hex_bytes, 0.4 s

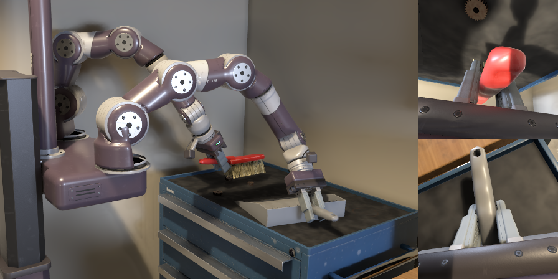R 287 445 1177, 22 78 -59, -93 -1 -36, 26. L 47 396 1480, 43 83 36, -65 1 76, 26. Camera 1435, 0 21 98, 100 -2 0

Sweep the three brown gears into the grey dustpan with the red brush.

800800800800800800FFAA5872568B5487F23FFFFF
